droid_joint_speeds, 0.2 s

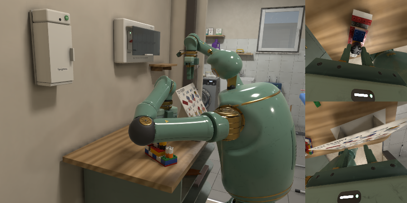R joints 167 48 -107 97 -107 148 -9, 432 -266 1143, -1 0 -100, 1 -100 0, 45. L joints 106 52 -61 136 -127 142 0, 390 208 935, 1 0 -100, -50 -86 -1, 30. Torso joints 155. Base. Camera 4 1096 1276, 43 -88 -20, -89 -45 2

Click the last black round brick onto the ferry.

[0.00, 0.00, 0.00, 0.00, 0.00, 0.00, 0.00, 0.59, -0.05, 0.00, -0.01, 0.03, -0.03, -0.04, 0.04, 0.99, 0.000, 0.000, 0.000, 0.00]
